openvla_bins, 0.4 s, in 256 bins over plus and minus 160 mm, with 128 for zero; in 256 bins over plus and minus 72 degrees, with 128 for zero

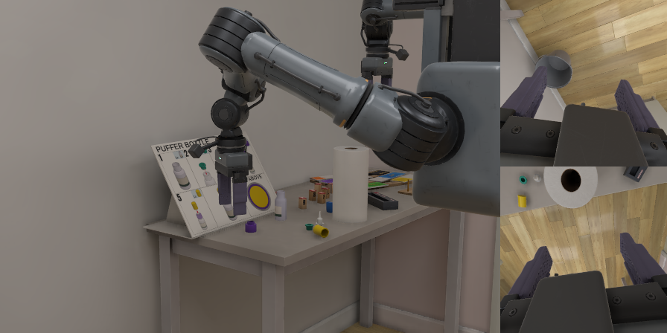R 362 -189 1931, 0 98 17, 64 -13 76, 94. L -41 85 1524, 2 98 19, 34 17 -92, 94. Base. Camera 510, 0 -98 -17

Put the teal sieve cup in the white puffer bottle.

128 128 128 128 128 128 255 126 129 126 127 126 129 255 128 128 128
